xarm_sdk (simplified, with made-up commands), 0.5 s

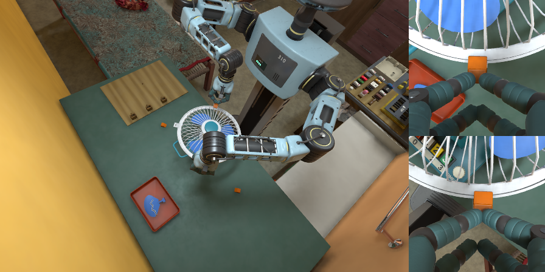R 325 -47 238, 2 1 -100, 65 -76 1, 0, tips 19 -2 128, 19 12 128, -19 8 131, -19 -8 131. L 583 168 238, 4 -4 -100, -65 75 -5, 2, tips 18 9 128, 19 -9 129, -19 -5 128, -19 5 128. Base. Camera 776 299 971, -34 -28 -89, -79 60 11
right.set_servo_cartesian([324.8, -47.4, 237.8, 179.5, -1.4, 40.8])
right.set_gripper_position(0)
right.move_thumb(18.7, -1.5, 128.1)
right.move_index(18.6, 11.8, 128.0)
right.move_middle(-18.6, 7.9, 131.3)
right.move_ring(-18.6, -7.5, 131.3)
left.set_servo_cartesian([583.2, 167.9, 238.2, -177.0, 0.2, -139.1])
left.set_gripper_position(19)
left.move_thumb(18.4, 9.5, 128.4)
left.move_index(18.6, -9.2, 129.3)
left.move_middle(-18.6, -4.6, 127.7)
left.move_ring(-18.6, 4.6, 128.0)
base.move(0.0, 0.0, 0.0)

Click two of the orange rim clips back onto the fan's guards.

right.set_servo_cartesian([326.1, -48.4, 221.9, 179.9, 0.1, 40.8])
right.move_thumb(18.6, 22.5, 109.9)
right.move_index(18.6, -26.9, 99.3)
right.move_middle(-18.6, -34.3, 93.8)
right.move_ring(-18.6, 34.8, 94.4)
left.set_servo_cartesian([584.1, 167.4, 228.2, -177.6, 0.3, -139.3])
left.set_gripper_position(0)
left.move_thumb(18.4, -16.6, 111.6)
left.move_index(18.6, 29.9, 97.1)
left.move_middle(-18.6, 29.3, 98.3)
left.move_ring(-18.6, -29.8, 98.5)
base.move(-0.1, 0.2, 0.0)
